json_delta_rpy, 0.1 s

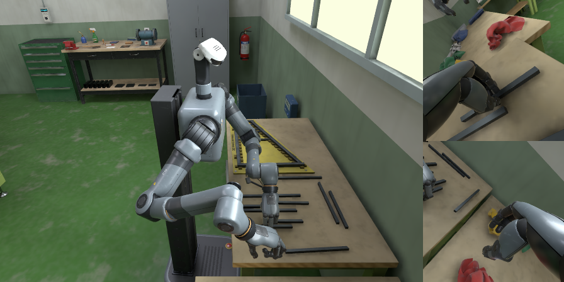R 300 -519 176, 5 2 -100, 98 18 5, 41, tips 17 18 124, 26 76 125, 6 76 125, -13 41 66. L 325 -258 20, -1 -6 -100, -10 99 -6, 6, tips 16 -36 123, 24 -58 124, 6 -58 124, -13 -41 60. Base. Camera 231 -1091 909, -12 85 -51, 99 12 -4

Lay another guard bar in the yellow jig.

{"left": {"position": {"x": 0.2, "y": 0.1, "z": 6.9}, "grip": 0.00, "ring": {"ring_x": 0.0, "ring_y": -0.5, "ring_z": -1.0}}}
